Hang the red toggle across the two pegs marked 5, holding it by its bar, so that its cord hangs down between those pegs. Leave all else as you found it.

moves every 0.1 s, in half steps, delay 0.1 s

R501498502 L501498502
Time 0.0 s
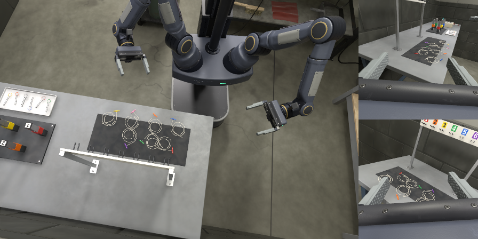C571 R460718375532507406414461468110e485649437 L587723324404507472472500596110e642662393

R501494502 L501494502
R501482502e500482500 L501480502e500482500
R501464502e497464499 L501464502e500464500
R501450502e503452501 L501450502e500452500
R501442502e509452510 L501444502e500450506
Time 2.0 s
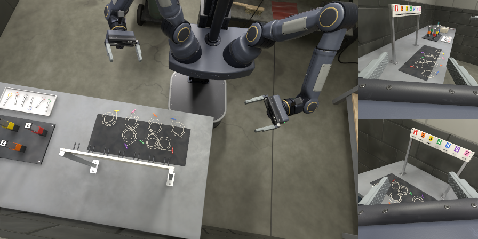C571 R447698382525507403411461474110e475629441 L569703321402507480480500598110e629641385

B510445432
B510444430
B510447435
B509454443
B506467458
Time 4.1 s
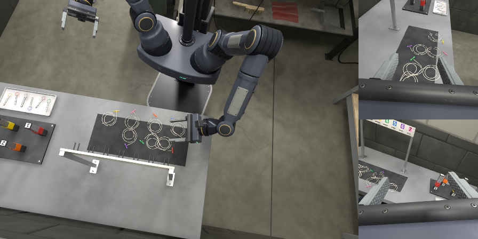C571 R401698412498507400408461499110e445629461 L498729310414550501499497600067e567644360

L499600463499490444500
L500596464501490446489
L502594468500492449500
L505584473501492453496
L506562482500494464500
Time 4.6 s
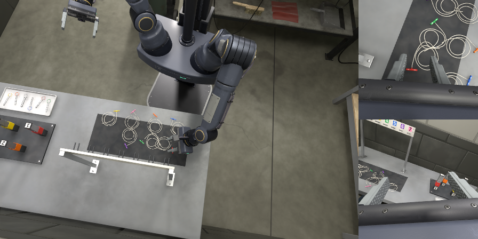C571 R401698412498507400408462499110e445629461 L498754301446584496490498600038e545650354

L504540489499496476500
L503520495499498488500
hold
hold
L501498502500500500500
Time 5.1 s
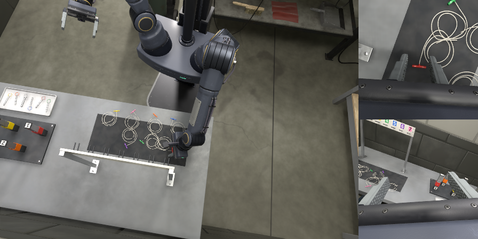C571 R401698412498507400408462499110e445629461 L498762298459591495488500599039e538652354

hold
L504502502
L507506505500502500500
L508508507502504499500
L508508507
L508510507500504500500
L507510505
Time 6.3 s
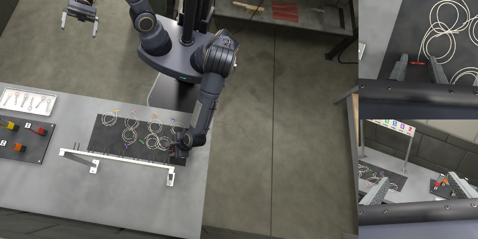C571 R401698412498507400408462499110e445629461 L500767300460592497491500600039e539654352

L501506502
L501498502
hold
hold
hold
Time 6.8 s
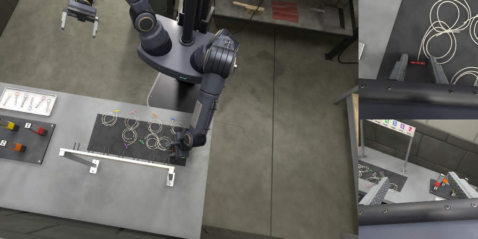C571 R401698412498507400408462499110e445629461 L500767300460592497491500600039e539654351

hold
hold
L501500502500500500461
hold
L500498500
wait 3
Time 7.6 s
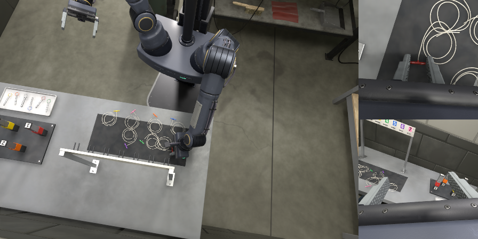C571 R401698412498507400408462499110e445629461 L500767300460592497491500600029e538654351

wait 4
L502498503
hold
hold
hold
R513506487503498500500
R525514470508494501493
R542524447514490502500
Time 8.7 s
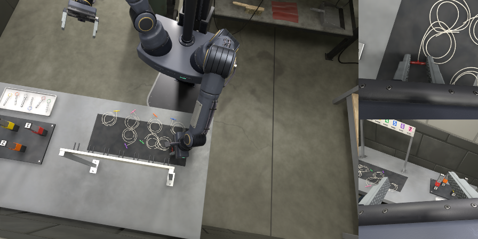C571 R402699410499509400408462498110e447629462 L500767300460592497491500600029e539654352

R554532429518488504487
R562538418520486502500
R565542415522486503494
R567542414524484501500
R569542413525484503495
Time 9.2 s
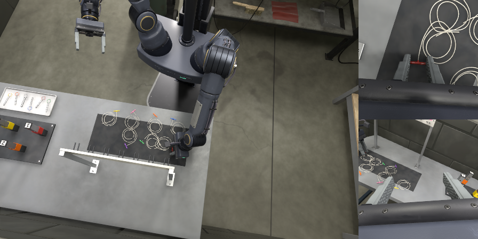C571 R416708391510525404410461481092e450629466 L500767300460592497491500600029e539654352

R569542413522484503500
R567542414522486503494
R565542415522486503500
R567542414522486503495
R566542412522484503500
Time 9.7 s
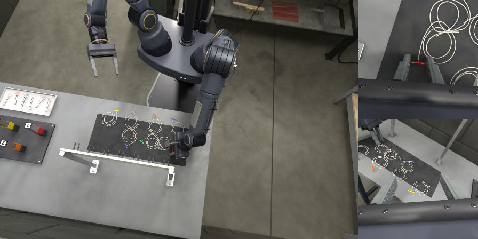C571 R433720368522544413415465461076e439631459 L500767300460592497491500600029e539654352

R564540414522484503494
R565540415522484503500
R565542415522486503495
R567542414522486503500
R566540412522486503495
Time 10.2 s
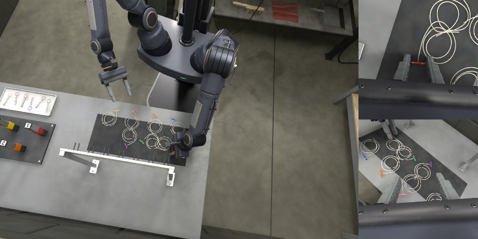C571 R449731346532561428422474443065e428636436 L500767300460592497491500600029e539654352

R564538414522484503500
R564540416522484503494
R567544417524484504500
R565550421524486504500
R558558434522486503500
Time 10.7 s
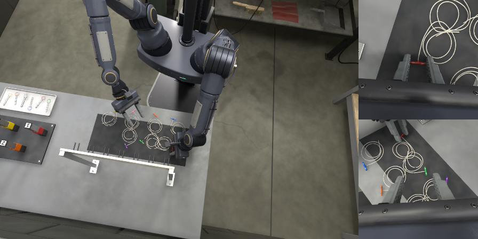C571 R466742323539575447432485428054e441641406 L501767300460592497491500600029e539654352

R550566448521486501500 L501498502
R541572462520488502500
R537574473517488502497
R526560485511490501500
R515540493508494501500
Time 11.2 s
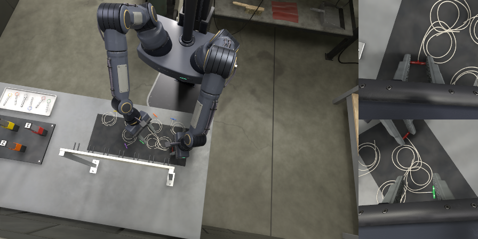C571 R477760312543584467441498419054e453655385 L501767300460592497491500600029e539654352

R506518498
hold
hold
hold
hold
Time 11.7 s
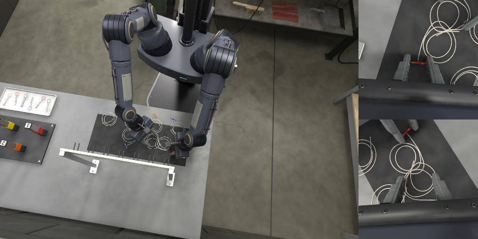C571 R479763311543585469442500418051e454657384 L501767300460592497491500600029e539654352

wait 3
R501498504
hold
R500496503
hold
hold
R501500502500500500505
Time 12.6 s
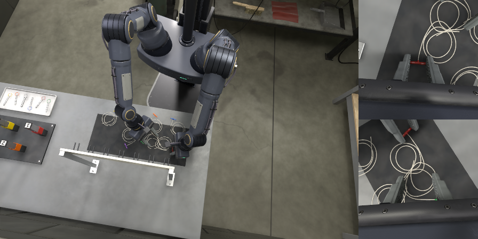C571 R479763311543585469442500418051e454657384 L501767300460592497491500600029e539654352

R501504502
R501508502500498500500
R500508503
R498506501
R498506501
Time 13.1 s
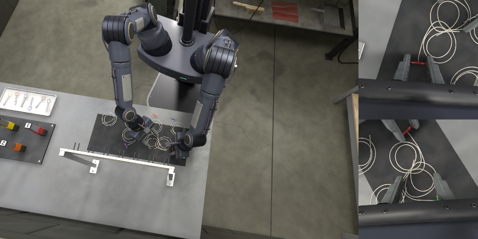C571 R479765311543585470443500418056e454658383 L501767300460592497491500600029e539654352

R501506502
R501506502502500499500
R500506503
R500504503
R500504503
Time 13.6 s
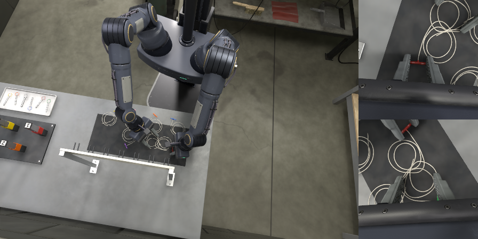C571 R479767311544585470443501418056e453659382 L501767300460592497491500600029e539654352

R500506503
R500498503
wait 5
R501500502
R501502502
hold
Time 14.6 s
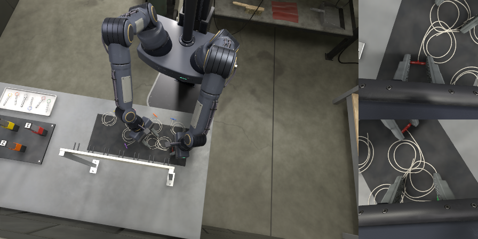C571 R479767311544585470443501418056e453659382 L501767300460592497491500600029e539654352

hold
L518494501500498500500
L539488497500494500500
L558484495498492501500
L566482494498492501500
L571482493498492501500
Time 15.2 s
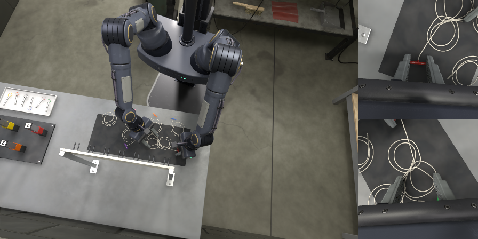C571 R479767311544585470443501418056e453659382 L511764299459591494486500599029e545651353

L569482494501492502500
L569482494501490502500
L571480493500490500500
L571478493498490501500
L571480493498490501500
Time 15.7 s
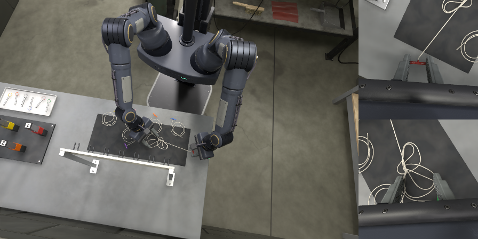C571 R479767311544585470443501418056e453659382 L529759296459591490478500598029e556648355

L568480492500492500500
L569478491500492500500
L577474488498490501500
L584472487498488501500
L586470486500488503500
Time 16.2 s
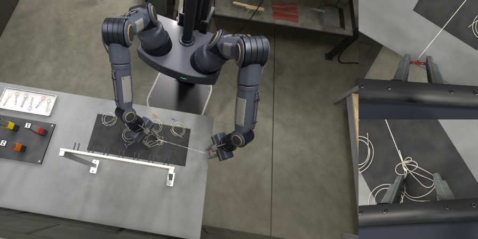C571 R479767311544585470443501418056e453659382 L548754293459590486469500595029e564646357

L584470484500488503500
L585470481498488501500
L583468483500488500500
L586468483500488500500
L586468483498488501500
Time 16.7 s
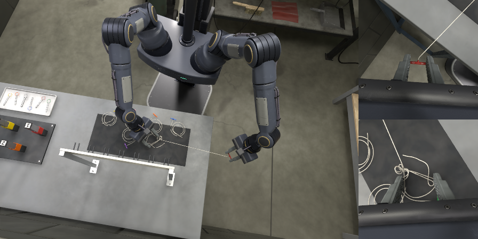C571 R479767311544585470443501418056e453659382 L570746289459590482459500591029e572646358

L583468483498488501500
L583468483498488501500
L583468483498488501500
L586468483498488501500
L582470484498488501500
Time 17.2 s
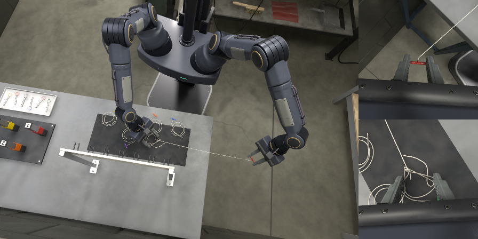C571 R479767311544585470443501418056e453659382 L593738284460589477450500586029e579649356

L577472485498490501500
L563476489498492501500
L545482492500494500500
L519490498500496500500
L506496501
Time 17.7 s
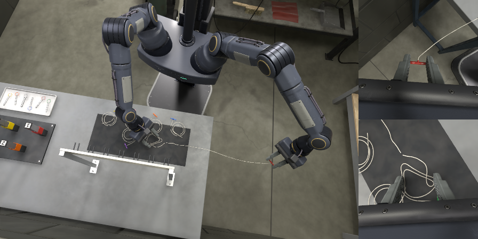C571 R479767311544585470443501418056e453659382 L607734281461588474444500583029e585654354

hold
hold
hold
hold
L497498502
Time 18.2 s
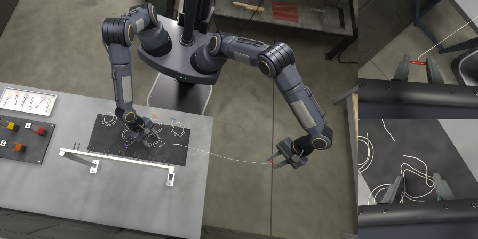C571 R479767311544585470443501418056e453659382 L607733281461588474444500583029e585654354

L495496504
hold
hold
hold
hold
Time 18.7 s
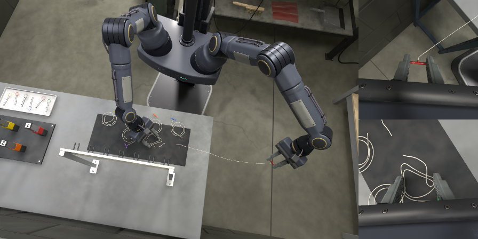C571 R479767311544585470443501418056e453659382 L606733281461588474444500583029e585653355

hold
hold
L498498501
hold
hold
hold
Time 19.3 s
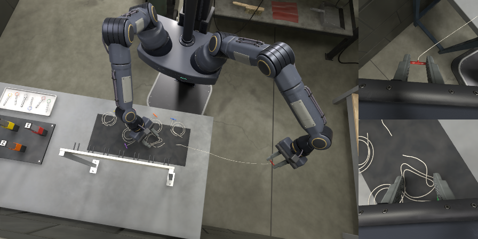C571 R479767311544585470443501418056e453659382 L606733281461588474444500583029e585653354

hold
hold
R500484503500502500500 L481494505497498502500
R498468504500504500500 L459490509495494504500
R487456510498506501500 L432484513492490506500e469460532
R472454520500508503500 L410478515491486507500
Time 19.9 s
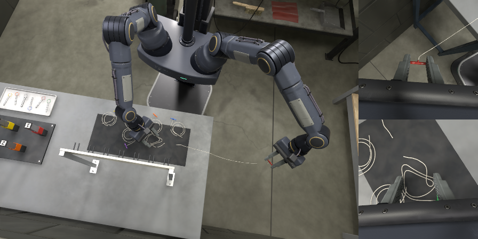C571 R479763311543585470442501419056e454655385 L601732281460587471442501581029e581648358

R447464537501510502500 L395474519489484509500
R428476551501512502500 L391474520490484510500
R413482561501512502500 L388474520489484511500
R408484565502512503500 L387474518487484510500
R407484566502512503500 L388474520487482510500
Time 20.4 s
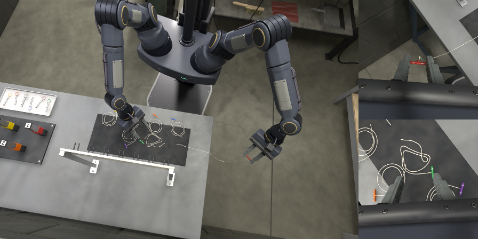C571 R462755322538586466434500425056e446646396 L574727285458580457431503572029e576636375

R408484568503514500500 L388474520487482510500
R407484566501514502500 L390474518489484511500
R407484566502512503500 L387474518489484511500
R416486561502512503500 L392474519487482510500
R422488556504510502500 L388474520487482510500
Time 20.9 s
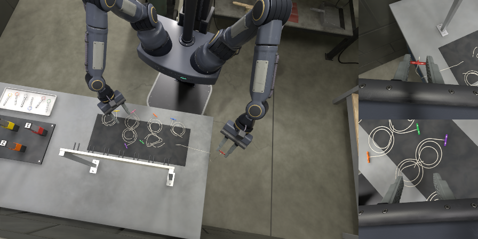C571 R439751339532587464426500433056e437641410 L545721290459571442420503560029e576631387

R444490542501508502500 L392474519487484510500
R463494527501506502500 L391472517487484510500
R483496514 L392470514487482510500
R495498507 L390468513487482510500
L391468510489484509500
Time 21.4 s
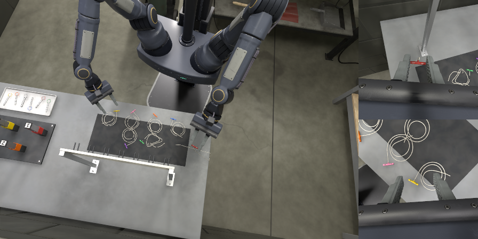C571 R428750347530588463422500437056e435639414 L517714294463560429412501547029e570630387

L391466507492486506500e437498488
L393464503492486503500
L393462500494488502500
L395462499494488502500
L395462499494488502500
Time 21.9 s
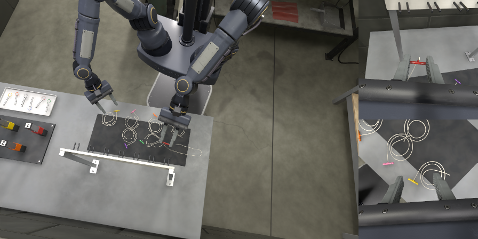C571 R428750347529588463422500437056e435639414 L489705294471554421406500535029e552630385

L396462498494486502500
L394460497494486502500
L395460496494488502500
L399462495494488502500
L402462496494488502500
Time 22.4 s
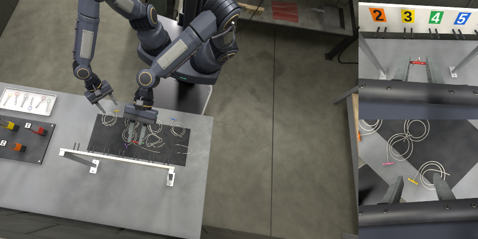C571 R428750347529588463422500437056e435639414 L462696293479550416403500524029e532636382

L412466498494490502500
L435474498496492501500
L459482499496496501500
L482490499
L496494501498500501500
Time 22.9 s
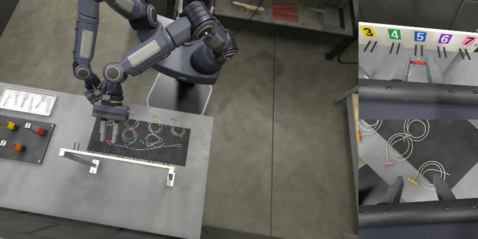C571 R428750347530588463422500437056e435639414 L444690292485547413401500517029e519643381

hold
hold
hold
hold
L506498501
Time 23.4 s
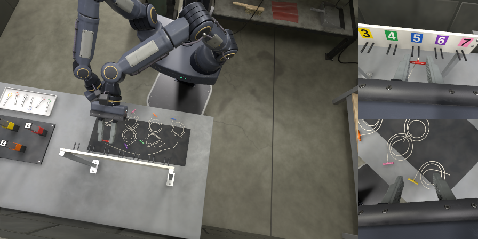C571 R428750347530588463422500437056e435639414 L444689292485547413401500517029e519643381

R503500500 L507498499
hold
R503498500
hold
hold
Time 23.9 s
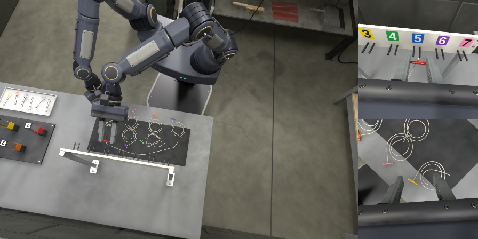C571 R428750347530588463422500437056e435639414 L444689292485547413401500517029e520642381

hold
hold
hold
hold
hold
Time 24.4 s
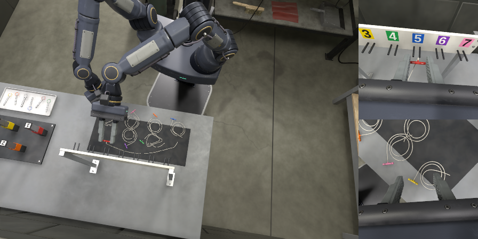C571 R428750347530588463422500437056e435639414 L444689292485547413401500517029e520642381

hold
hold
hold
hold
hold
